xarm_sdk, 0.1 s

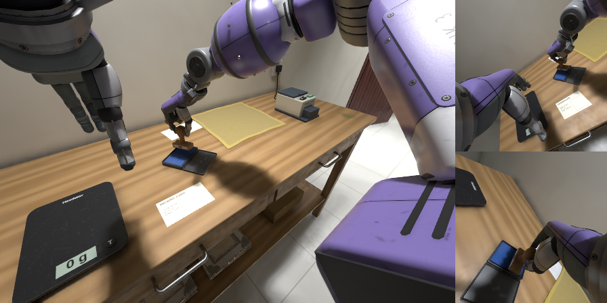R 659 -223 899, 8 -9 -99, 85 52 2, 12, tips 15 27 124, 15 65 125, 7 43 69, -10 41 60. L 449 -55 1042, 0 0 -100, -100 0 0, 96, tips 15 12 123, 21 -106 124, 4 -106 125, -13 -107 122. Camera 196 -53 1167, 64 -49 -59, -60 -80 0
right.set_servo_cartesian([659.1, -223.2, 898.7, 178.9, 6.7, 121.4])
right.set_gripper_position(107)
right.move_thumb(15.1, 27.4, 124.3)
right.move_index(14.9, 65.5, 125.2)
right.move_middle(6.8, 43.4, 68.6)
right.move_ring(-10.0, 41.4, 60.5)
left.set_servo_cartesian([448.5, -54.9, 1041.5, -180.0, 0.0, -90.0])
left.set_gripper_position(850)
left.move_thumb(15.1, 12.0, 123.1)
left.move_index(21.1, -105.7, 124.2)
left.move_middle(4.0, -106.2, 125.3)
left.move_ring(-12.5, -106.9, 121.6)

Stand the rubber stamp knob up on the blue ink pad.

right.set_servo_cartesian([663.7, -219.0, 893.7, 178.4, 7.0, 122.2])
right.set_gripper_position(0)
right.move_thumb(15.2, 31.8, 123.5)
right.move_index(15.4, 61.3, 124.3)
right.move_middle(6.7, 43.4, 68.5)
right.move_ring(-10.0, 41.6, 61.1)
left.set_servo_cartesian([448.2, -55.0, 1041.9, -180.0, 0.0, -90.0])
